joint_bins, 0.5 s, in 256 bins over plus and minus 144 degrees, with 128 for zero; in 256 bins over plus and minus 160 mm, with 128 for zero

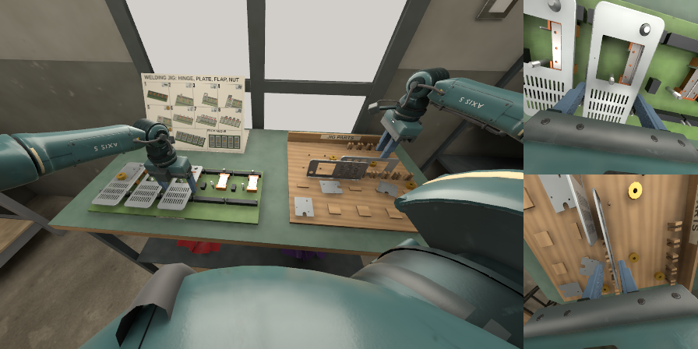R joints 75 95 -76 89 -89 89 -66, 344 -587 126, 1 0 -100, 87 -49 1, 27. L joints 94 9 -116 63 -74 70 21, 554 53 38, 0 0 -100, -50 -87 0, 85. Torso joints 374. Base. Head -25 46. Camera 102 -34 483, 63 -30 -72, -43 -90 0

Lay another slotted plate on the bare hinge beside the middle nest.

128 128 128 128 128 128 128 63 128 128 128 128 128 128 128 233 128 128 128 128 128 128
